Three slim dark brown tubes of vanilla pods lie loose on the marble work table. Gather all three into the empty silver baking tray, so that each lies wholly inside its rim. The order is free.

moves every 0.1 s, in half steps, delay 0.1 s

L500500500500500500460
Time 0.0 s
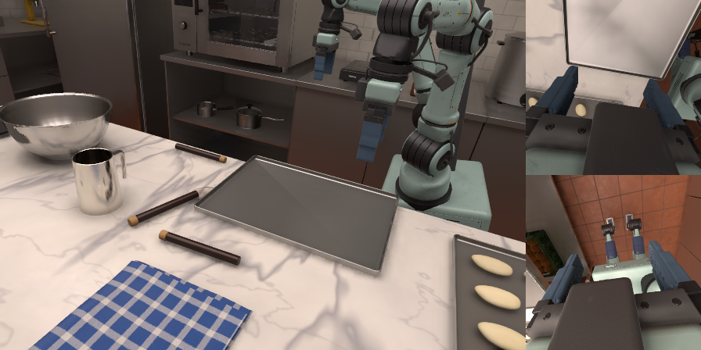C529 R552569534500600500544500590094e623526555 L553569395500600500544500590094e607519446

L480506492502500505460
L448514478506498511461
L411524463509498519500
L385532454513498527500
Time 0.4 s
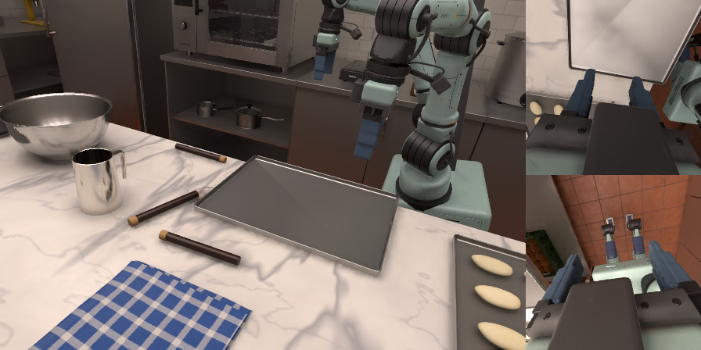C529 R553569534500600500544500590094e623526555 L547571392495600503543500590044e602520443

L374536450515498532500
L370540448516496535500
L371542446516496535500
L369544445515496537500
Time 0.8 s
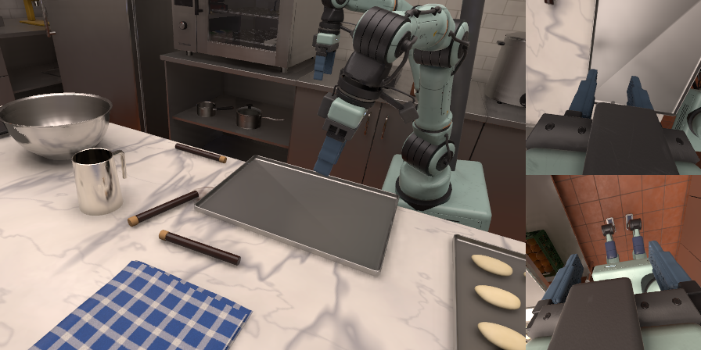C529 R552569534500600500544500590094e623526555 L526577384478597511542499591044e588527434

L371548446515496537500
L373550447514496538500
L376554448515496537500
L378560449515496537500
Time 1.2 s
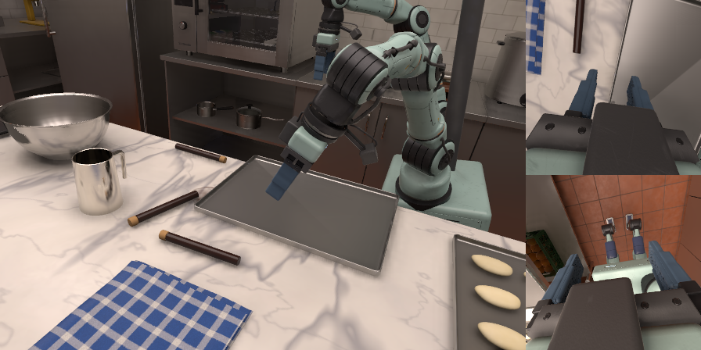C529 R552569534500600500544500590094e623526555 L505585375458589519540500592044e575540423

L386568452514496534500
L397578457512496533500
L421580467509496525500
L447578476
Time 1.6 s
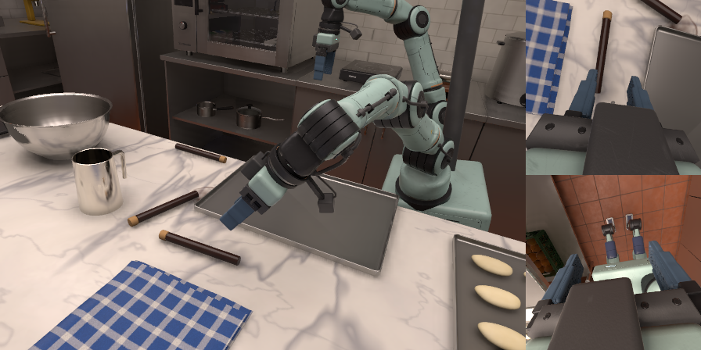C529 R552569534500600500544500590094e623526555 L488597368443579524539500592044e568557413

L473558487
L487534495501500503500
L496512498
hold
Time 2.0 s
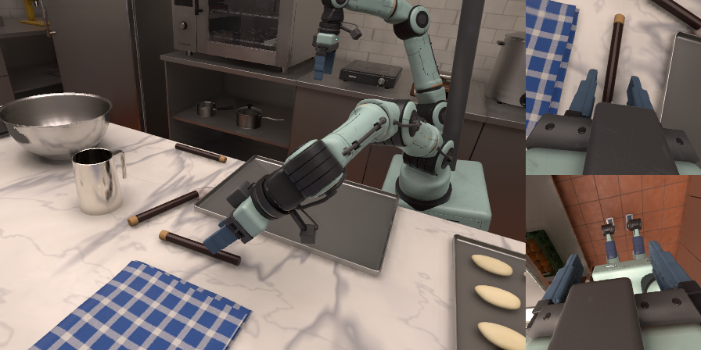C529 R552569534500600500544500590094e623526555 L484605367441577525538500592044e566562410

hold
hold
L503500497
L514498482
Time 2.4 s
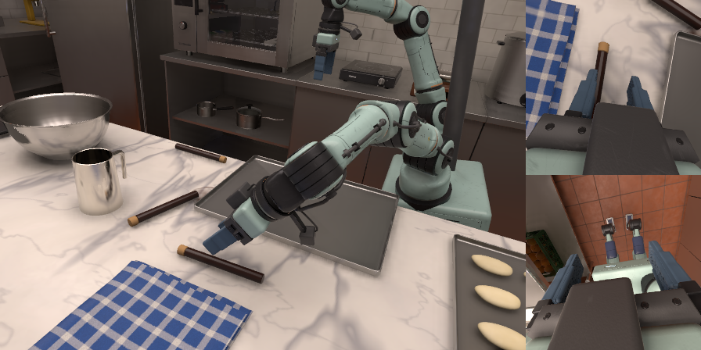C529 R552569534500600500544500590094e623526555 L484605366441577525538500592044e566562410

L526496468
L533506457
L532518459
L523534471
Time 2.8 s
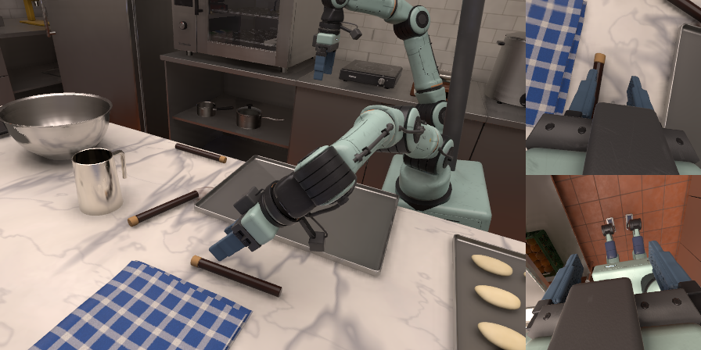C529 R552569534500600500544500590094e623526555 L489606361441577525538500592044e568565407

L514538482
L506536492
L503530497
hold
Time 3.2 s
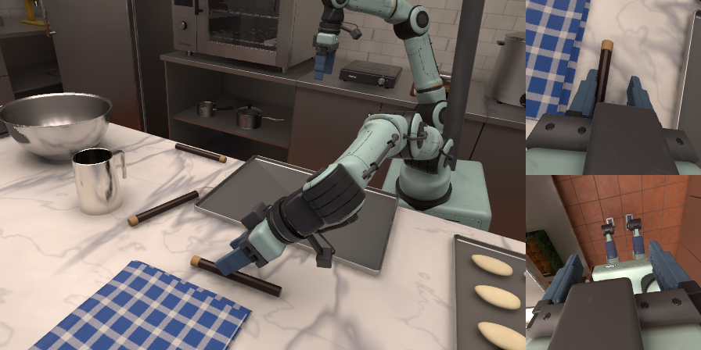C529 R553569534500600500544500590094e623525555 L490609359440576524538501592044e569565406

hold
hold
hold
L503528499
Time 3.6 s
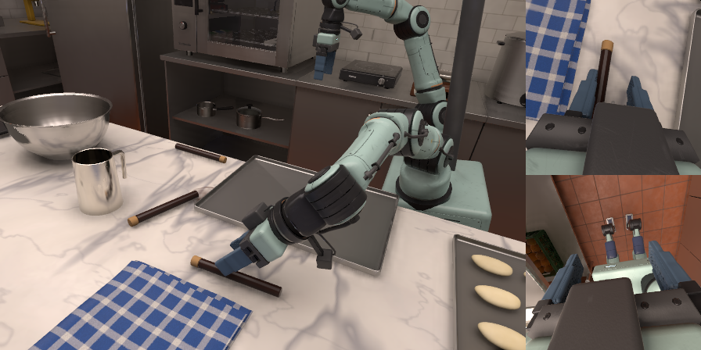C529 R553569534500600500544500590094e623526555 L490609359439575524539502592044e569565406

L503512497
L504486495
L515460491
L529438488502500496500
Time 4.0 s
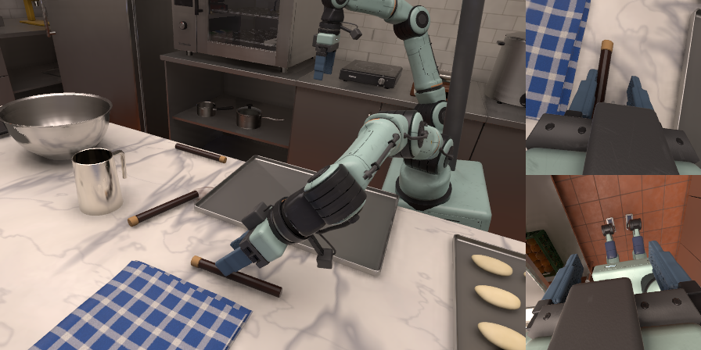C529 R552569534500600500544500590094e623526555 L491608358440576525538500592044e569566405

L541446485
L543488475
L533532468
L519558469
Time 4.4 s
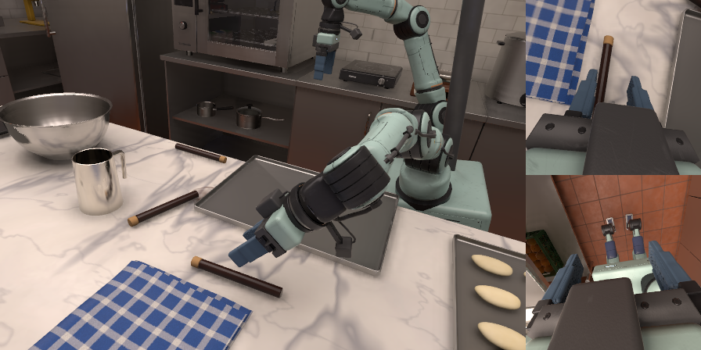C529 R552569534500600500544500590094e623526555 L497603354441577525538500592044e572565403

L507560479
L500548489
L498534495
L499518497
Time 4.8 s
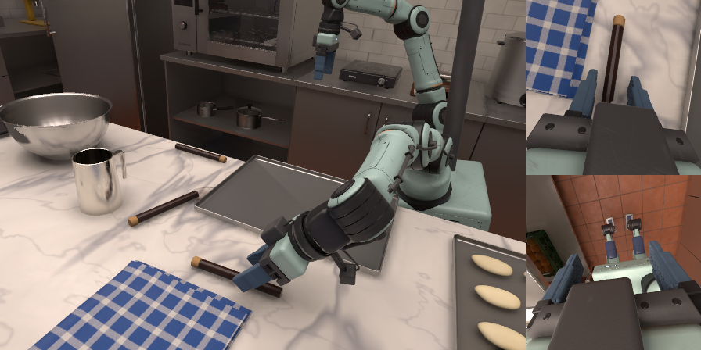C529 R552569534500600500544500590094e623526555 L498611352441577525539500592044e572569401

hold
hold
hold
L500500500500500500470
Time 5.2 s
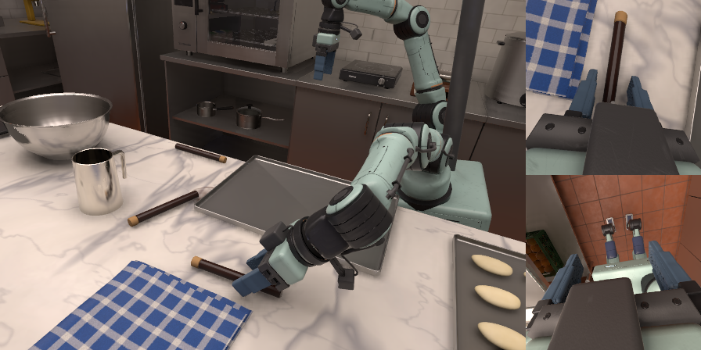C529 R552569534500600500544500590094e623526555 L498612351441577525539500592044e572569401

hold
hold
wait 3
L501470507500502500506
L504438517
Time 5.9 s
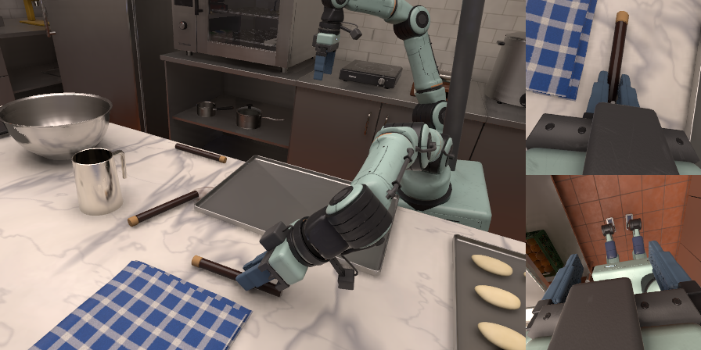C529 R552569534500600500544500590094e623526555 L498612351441577525539500592017e572569401

L508412542
L514412571500502500500
L519428599
L523448616500504500500
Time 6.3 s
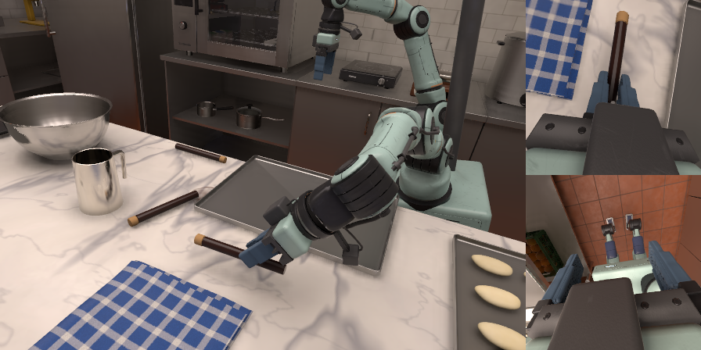C529 R552569534500600500544500590094e623526555 L499600359441576525540500592017e574553410

L526472626
L528492631501506498500
L528514631
L526530624501506498500
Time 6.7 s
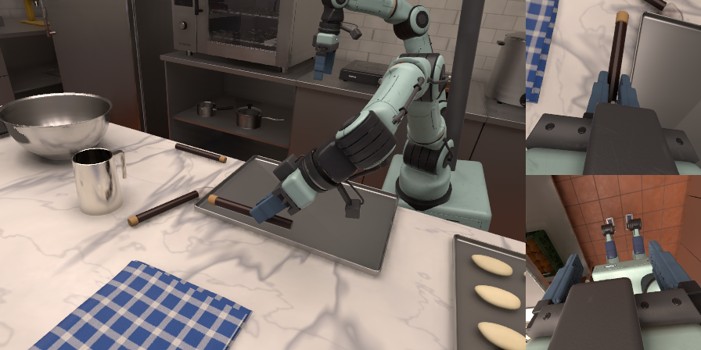C529 R552569534500600500544500590094e623526555 L503595379441576526541500591017e581535426

L523550607
L518562586
L513566557
L507560535
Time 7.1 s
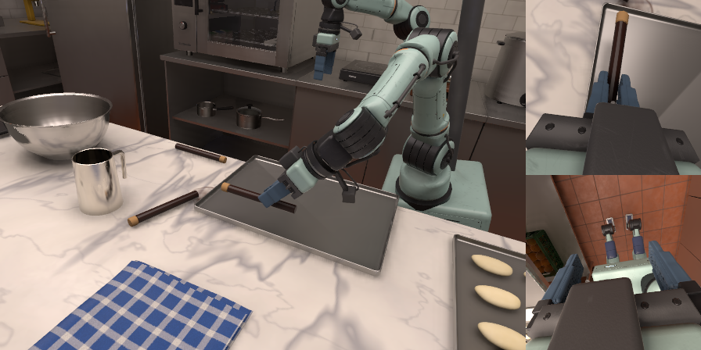C529 R552569534500600500544500590094e623526555 L507603396442577528543500590017e586529433

L504550517
L501538507
L501524503
hold
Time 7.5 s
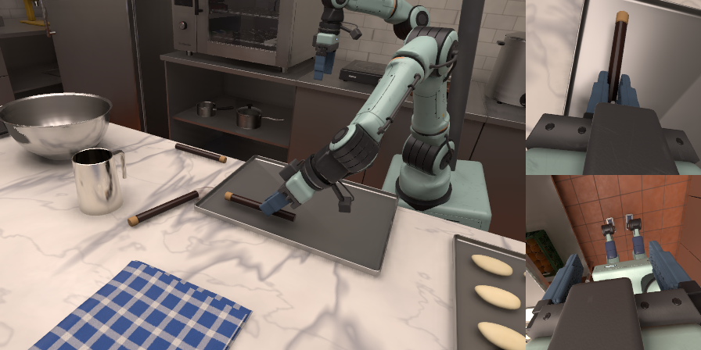C529 R552569534500600500544500590094e623526555 L507611399442577528543500590017e585530432

hold
hold
hold
L500500500500500500527
hold
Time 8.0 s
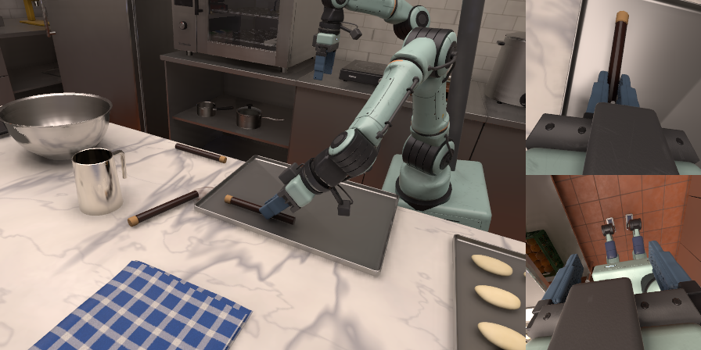C529 R552569534500600500544500590094e623526555 L508611399442577528543500590017e585530432

hold
hold
L496484500
L489456500500496500500
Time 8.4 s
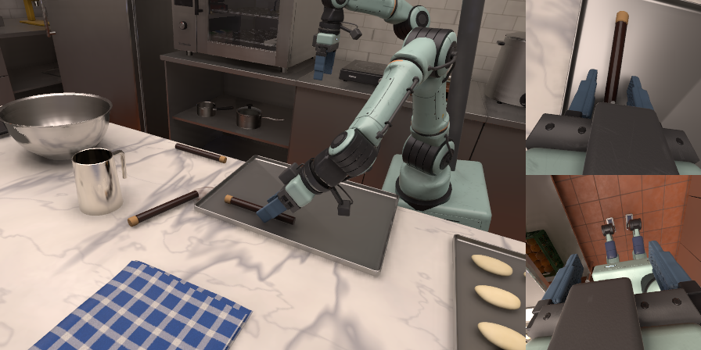C529 R552569534500600500544500590094e623526555 L507611399442577528543500590044e585530432

L476432501500486500500
L464428502499472497500
L453438504499460497500
L445452503499454497500
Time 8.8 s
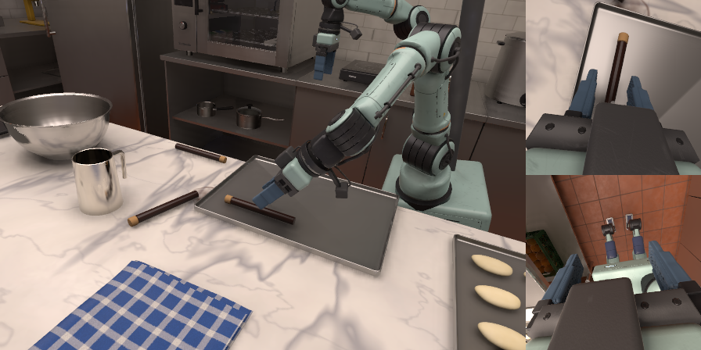C529 R552569534500600500544500590094e623526555 L503601400440577520532500595044e588527435

L439462505499452497500
L438470504499452497500
L435476505499452497500
L435482505499450497500
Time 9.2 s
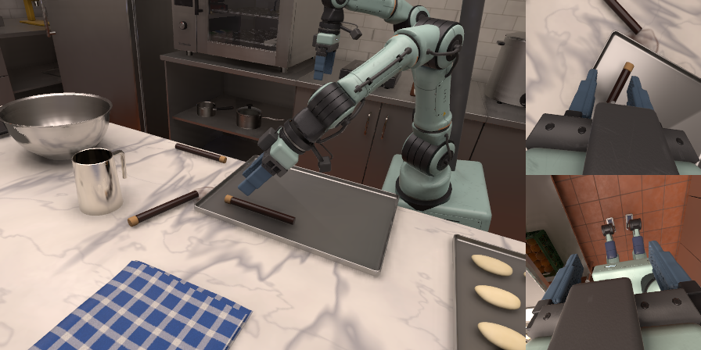C529 R552569534500600500544500590094e623526555 L493595400438579503505500600044e589526437

L435486505502450496500
L435490505501450498500
L437494506501452498500
L437498506501452498500
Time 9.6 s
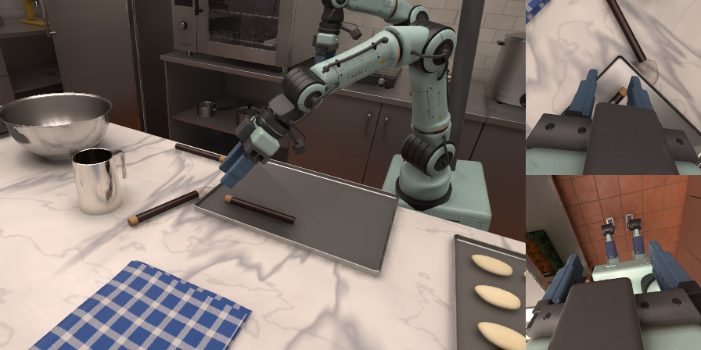C529 R552569534500600500544500590094e623526555 L482593401441580487478500598044e584528437

L437500506501452498500
L435504505501450498500
L435510505501450498500
L435514505501450498500
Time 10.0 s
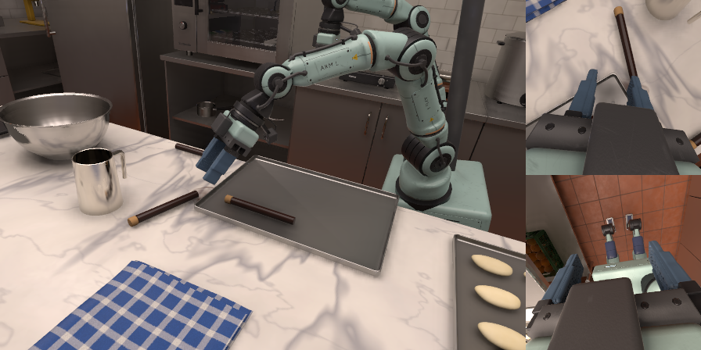C529 R552569534500600500544500590094e623526555 L471594403448581472453500588044e573534438

L437522506501450498500
L440532508503452499500
L449546509503460499500
L460558507
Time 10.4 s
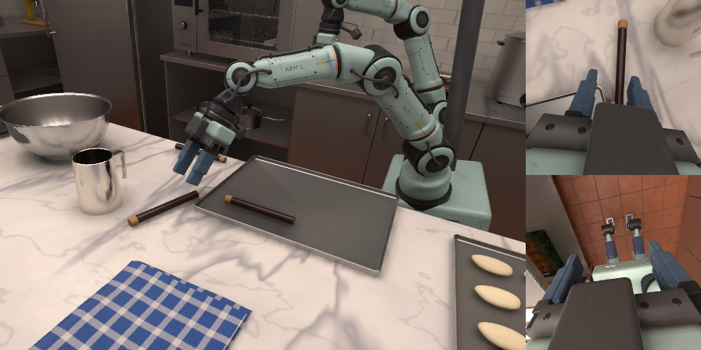C529 R552569534500600500544500590094e623526555 L461598404459582460431500572044e559545441

L474552506
L487534501
hold
L498504499500500500500
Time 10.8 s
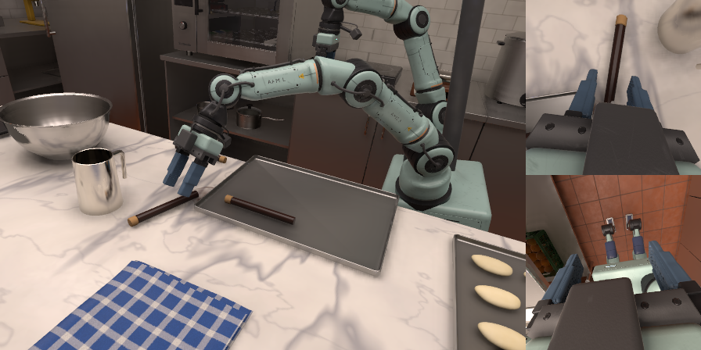C529 R552569534500600500544500590094e623526555 L458605404460582459428500569044e555551443

L500500500
hold
L498502499
L492518492
L484534487500498500500
L483544484
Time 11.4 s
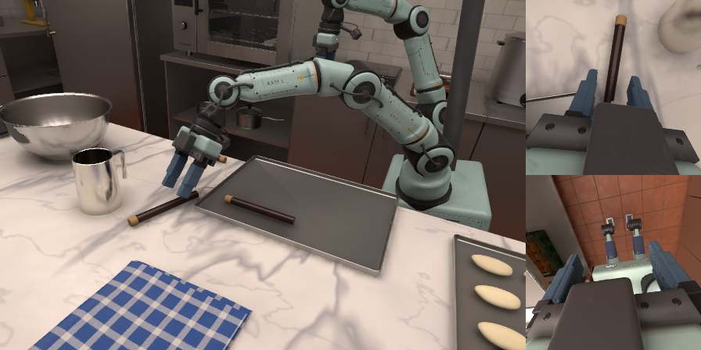C529 R552569534500600500544500590094e623526555 L457607403461582459427500569044e553553442

L486540488
L492526494
L496512498
hold
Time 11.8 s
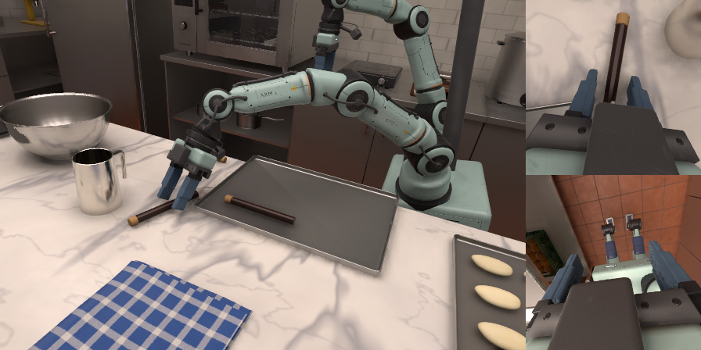C529 R552569534500600500544500590094e623526555 L455612402461582458427500568044e551556442

hold
hold
hold
L500500500500500500470
hold
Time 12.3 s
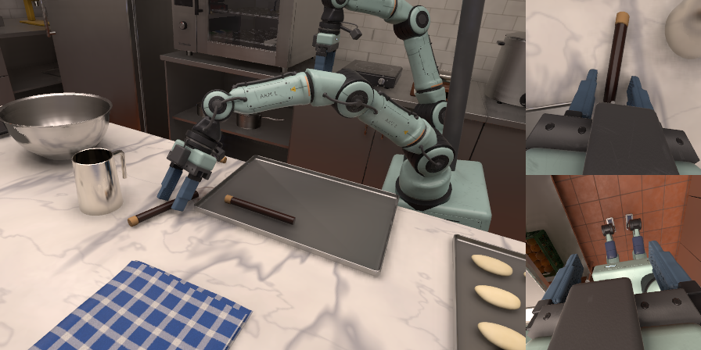C529 R552569534500600500544500590094e623526555 L455613402461582458427500568043e551556442

hold
hold
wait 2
L510468502500504500506
L524438506500510500500
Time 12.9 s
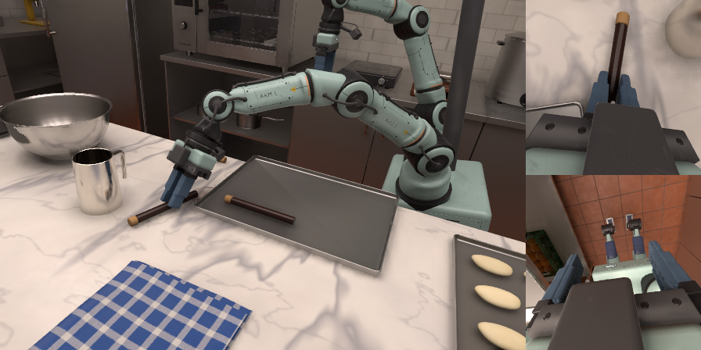C529 R552569534500600500544500590094e623526555 L455612402461582458427500568017e551556442

L546414515500522500500
L569420522500534500500
L586436527500544500500
L595454531500548500500
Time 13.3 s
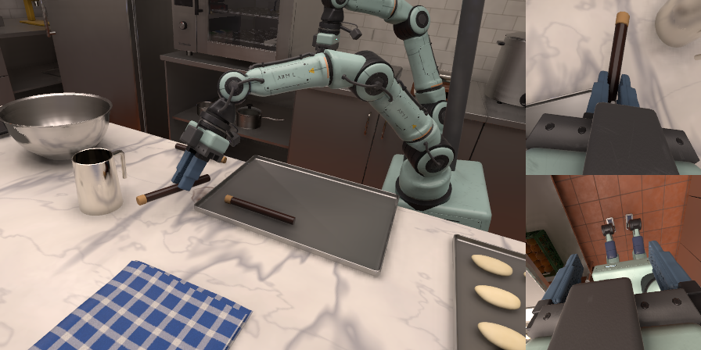C529 R552569534500600500544500590094e623526555 L464599405454582465439500579017e564541440

L599470533500548500500
L598480534501548498500
L599490533501548498500
L599496533501548498500
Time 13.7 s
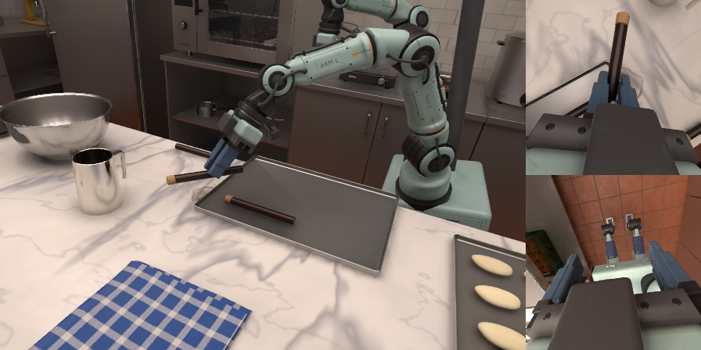C529 R552569534500600500544500590094e623526555 L481595410447582479463500593017e583528439

L600502531500548500500
L602508532500548500500
L602516532500548500500
L601528533500548500500
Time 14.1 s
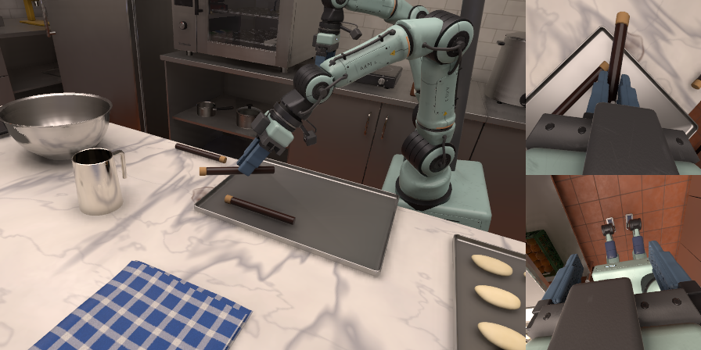C529 R552569534500600500544500590094e623526555 L497596415443582494489500599017e598522441

L597542532500548500500
L587556530501546498500
L567562521501534498500
L544560514499522497500
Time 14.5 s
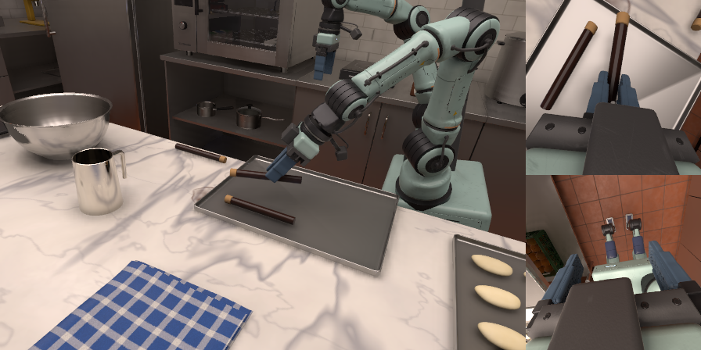C529 R552569534500600500544500590094e623526555 L512604420443582509514499599017e607520439

L523552507498510499500
L512540503
L506526500
hold
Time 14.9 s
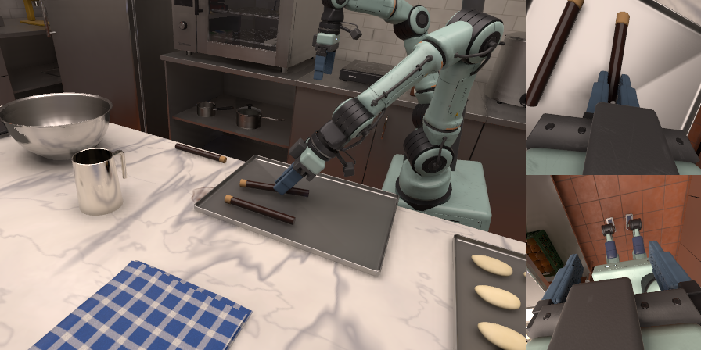C529 R552569534500600500544500590094e623526555 L515611421444582511519500598017e607521437

L500504500
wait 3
L500500500500500500527
hold
hold
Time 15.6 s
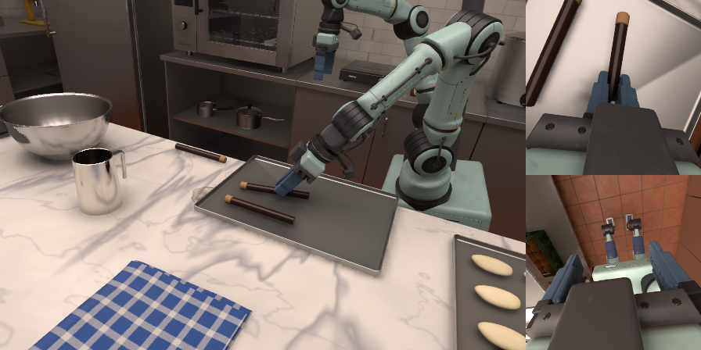C529 R552569534500600500544500590094e623526555 L515612421444582511519500598017e606521437

hold
hold
hold
L499494502
L491468507500502500500
